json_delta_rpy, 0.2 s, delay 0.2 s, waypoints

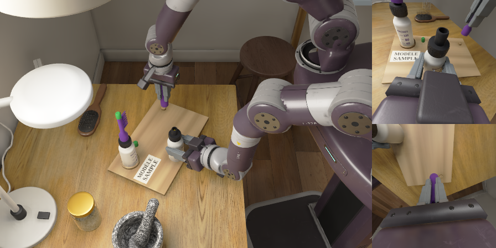R 459 -342 879, 0 -1 -100, 82 -57 1, 11. L 455 -186 825, 58 -71 -40, -78 -63 0, 47. Base. Camera 557 442 1765, -12 -59 -80, -97 23 -2

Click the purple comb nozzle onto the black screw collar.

{"right": {"position": {"x": -0.4, "y": 84.5, "z": 58.1}, "rotation": {"roll": 0.5, "pitch": 0.3, "yaw": 10.0}, "grip": 0.00}, "left": {"position": {"x": 0.1, "y": 0.2, "z": 0.5}, "grip": 0.46}, "base": {"forward": -0.4, "left": 0.0, "turn_left": 0.0}}
